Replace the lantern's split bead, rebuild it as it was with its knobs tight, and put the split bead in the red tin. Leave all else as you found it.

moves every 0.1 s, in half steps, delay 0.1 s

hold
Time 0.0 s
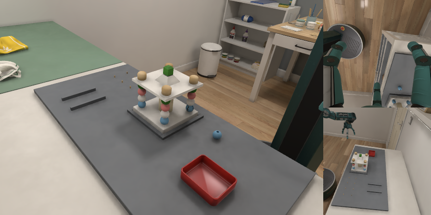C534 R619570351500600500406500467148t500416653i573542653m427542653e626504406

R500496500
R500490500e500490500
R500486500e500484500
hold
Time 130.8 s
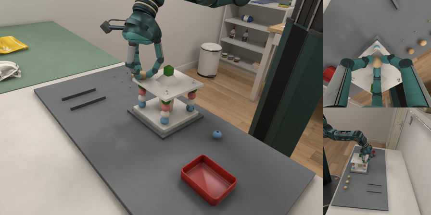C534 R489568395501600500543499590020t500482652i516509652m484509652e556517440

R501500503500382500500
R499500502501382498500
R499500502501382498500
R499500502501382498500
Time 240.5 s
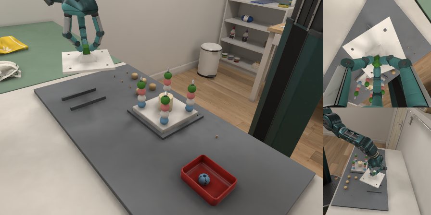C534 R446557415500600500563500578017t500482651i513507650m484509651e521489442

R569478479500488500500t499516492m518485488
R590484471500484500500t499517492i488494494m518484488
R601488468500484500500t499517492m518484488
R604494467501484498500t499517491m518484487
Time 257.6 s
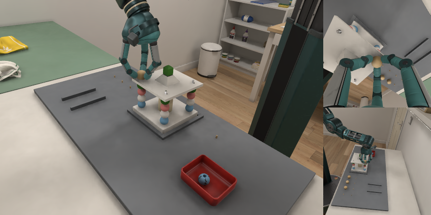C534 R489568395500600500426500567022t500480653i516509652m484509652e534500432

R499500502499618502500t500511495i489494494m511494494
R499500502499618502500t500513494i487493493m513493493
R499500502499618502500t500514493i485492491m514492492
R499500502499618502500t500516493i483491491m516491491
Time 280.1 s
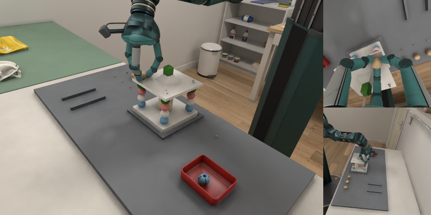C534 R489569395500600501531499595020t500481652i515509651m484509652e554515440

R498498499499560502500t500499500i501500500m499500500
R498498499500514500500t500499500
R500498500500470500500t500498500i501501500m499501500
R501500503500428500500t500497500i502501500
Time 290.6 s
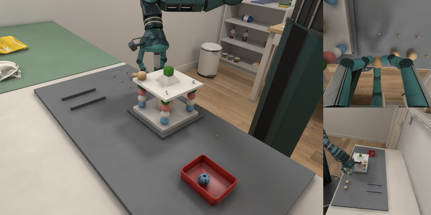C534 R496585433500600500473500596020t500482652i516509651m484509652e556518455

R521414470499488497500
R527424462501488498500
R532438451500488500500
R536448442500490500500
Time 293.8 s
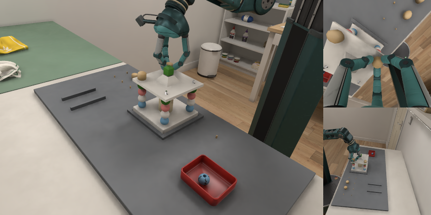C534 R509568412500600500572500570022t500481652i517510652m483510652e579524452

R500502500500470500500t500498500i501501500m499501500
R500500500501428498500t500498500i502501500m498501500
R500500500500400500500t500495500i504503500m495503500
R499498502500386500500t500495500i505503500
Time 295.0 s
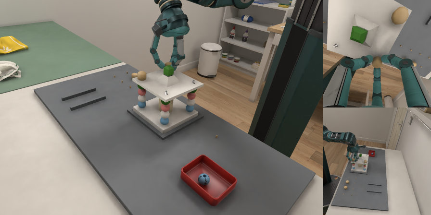C534 R509568412500600500446500584025t500480653i517510653m481511652e561519447

R501500503502594501500t500508497i492496496m510494496
R502500501500614500500t500509496i491495495m511494495
R502500501500618500500t500511495i490494494m512493494
R500500500499618502500t500512494i488493493m513492493
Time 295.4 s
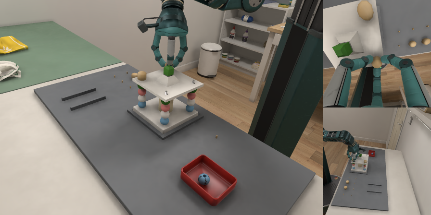C534 R509568412501600500509500600021t500481652i516509652m484509652e569522450

R500500500499612502500t500510496i490494495m511494495
R501500498499588502500t500503499i497498499m504498499
R501500498499558502500t500499500i501500500m499500500
R499500497500514500500t500498500i501501500m499501500
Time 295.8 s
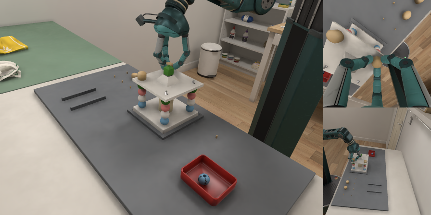C534 R509568412500600500571500570022t500480652i516509652m483510652e579524452

R498500499502472501500t500498500i502501500m498501500
R500502500502428501500t500498500i502501500m498501500
R500502500500398500500t500495500i504503500m496502500
R500500500498384499500t500495500m496502500
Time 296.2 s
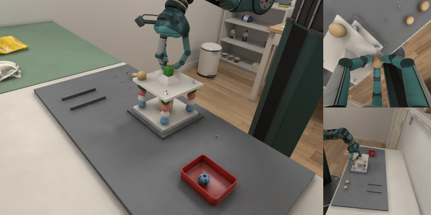C534 R509568412500600501549500587027t500478652i519511652m481511652e578524452

R498498499500382500500t500503500i499499501m503498500
R498500499500382500500
R498500499501390498500
R498498499499422497500t500505500i495497500m504498500
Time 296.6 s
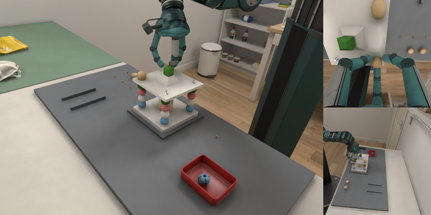C534 R509568412499600500468500595026t500479652i519511653m482510653e567522449

R498498499498460499500t500503499i496498498m504498498
R499500502500492500500t500508496i489494494m512493494
R499500502502518501500t500513493i484491490m519489489
R500500500502558501500t500509496i489494494m514492493
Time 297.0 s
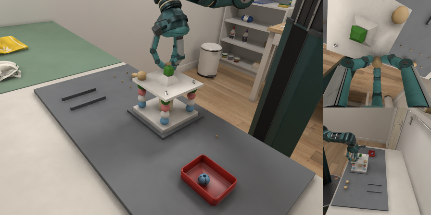C534 R509568412500600500446500584022t500481652i516509652m483510652e561519448

R500498500500594500500
R500498500500612500500
R500500500499616502500i489494494m514492492
R502498501499618502500t500511495i487493493m515491491
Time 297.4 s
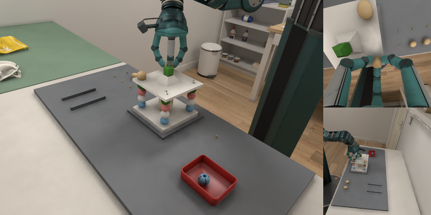C534 R508568412501600501509499600021t500481652i516509651m483510652e569522450

R502498501499614502500t500509496i489494495m513493494
R501498498499590502500t500503498i496498498m504498498
R499498497499558502500t500499500i501500500m499500500
R498498499500512500500t500498500i501501500m499501500
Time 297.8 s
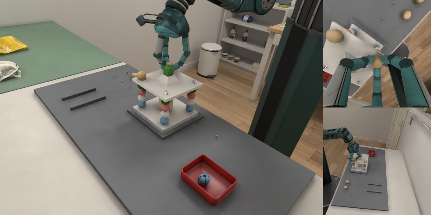C534 R509568412500600500572500570022t500481652i517510652m483510652e579524452

R500500500500470500500t500498500i501501500m499501500
R500502500501428498500t500497500i501501500m498501500
R500502500501400498500t500495501i504502500m496502500
R500500500500386500500i505503500
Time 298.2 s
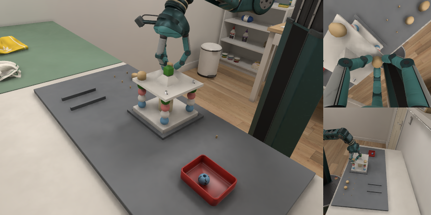C534 R509568412500600501549499587028t500478652i519511652m480511653e578524452

R500500500498382499500t500502501i498499501m503498500
R498500499498382499500t500505500
R498498499500390500500t500506500i496498500m505497500
R498498499500422500500t500503499i497498499
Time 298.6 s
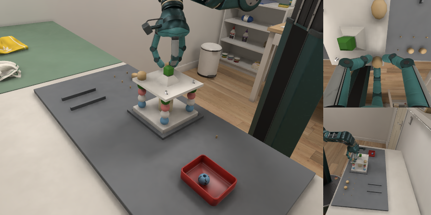C534 R509568412500600500468500595026t500479653i519511653m482511653e567521450

R500498500501460498500t500505498i493496497m506496497
R500500500501492498500t500510495i487492493m514492492
R500500500500508500500t500515493i481489490m520488488
R500500500500510500500t500509496i488493494m514492493
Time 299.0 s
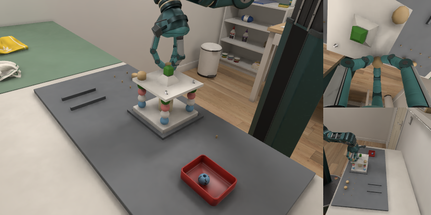C534 R509568412500600500446500584021t500482652i516509652m483510652e561519447

R499498502500506500500i488493494
hold
hold
hold
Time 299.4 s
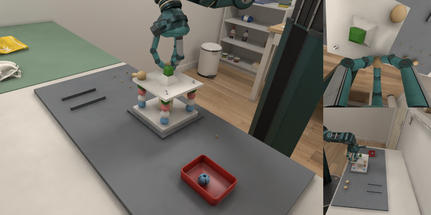C534 R509568412500600500449500586021t500482652i516509652m483510652e561520448

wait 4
R497500501500546500500
R499500502500594500500
R501498503500616500500
R501500503499616502500t500510496i485493492m516492492
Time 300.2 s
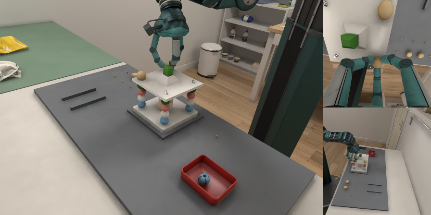C534 R508568412500600500478500598021t500482652i516509652m483510652e566521449

R501500503501618503500t500511495i483491491m517491491
R502500501502612501500t500509496i486493493m514493493
R502500501499590502500t500503499i495498498m505497498
R502498501499558502500t500499500i501500500m499500500
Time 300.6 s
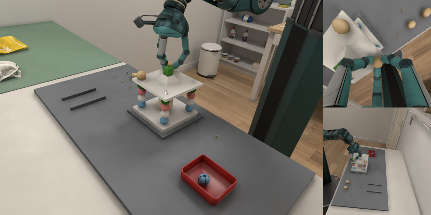C534 R508568412501600501557499582020t500482652i516509652m484510652e577524452

R502500501500514500500t500498500i501501500m499501500
R502500501502470501500t500498500i501501500m498501500
R502502501502428501500t500498500i502501500m498501500
R500500500500400500500t500495500i505503500m495503500
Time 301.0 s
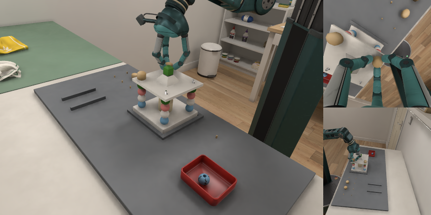C534 R508568412500600500569500573025t500480652i518510652m482511653e579524452

R498500499501386498500t500495500
R497500501500382500500t500503500i497498500m503498500
R497500501498382499500t500504500i496498500
R498498499498390499500t500505500i496497500
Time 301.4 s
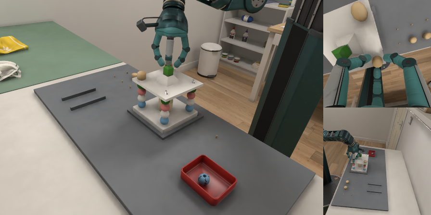C534 R509568412500600501499499600033t500476652i522512652m478513653e570522450

R499498497500422500500t500504500i496497500m504497500
R501500498501458498500t500505498i493496497m507496497
R500500500501492498500t500510495i487492493m514492492
R499500502500518500500m515492492
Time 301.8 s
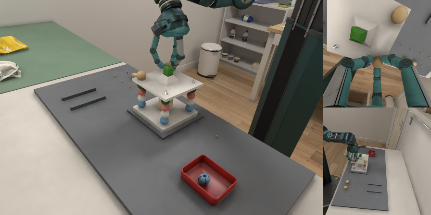C534 R508568412500600500445500583023t500481652i517510653m482510653e561519448

R499500502500558500500t500508496
R499500502500594500500
R501500503500614500500t500509496i487493493m516491491
R501500503500618500500t500508496m515492492
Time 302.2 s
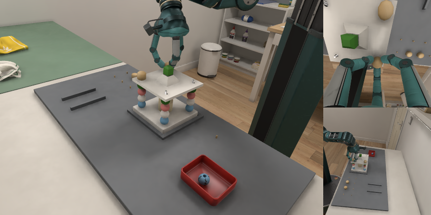C534 R508568412500600500478500598021t500482651i516509652m483510652e566521449

R502500501502618501500t500510496i486492492m516491491
R502500501501612503500t500508496i488494494m513492493
R502498501499590502500t500503499i496498498m505497498
R502498501499560502500t500499500i501500500m499500500
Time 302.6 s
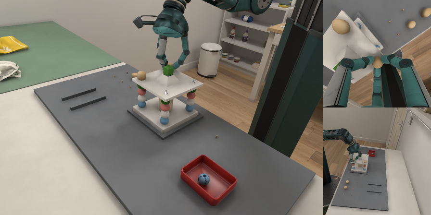C534 R508568412500600501557499582020t500482651i516509652m483510652e577524452

R503500499500514500500t500498500i501501500
R502500501502470501500t500498500i501501500m499501500
R502500501502428501500t500498500i502501500m498501500
R500500500500398500500t500495500i504503500m495503500
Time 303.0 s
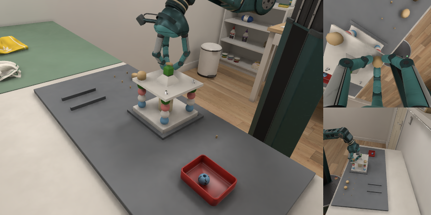C534 R508568412500600500569500573025t500480652i518510652m482510653e579524452

R498500499500386500500t500493500
R496500500500382500500t500501501i498499501m503498500
R497500501500382500500t500503501
R498500499499388497500i496498500
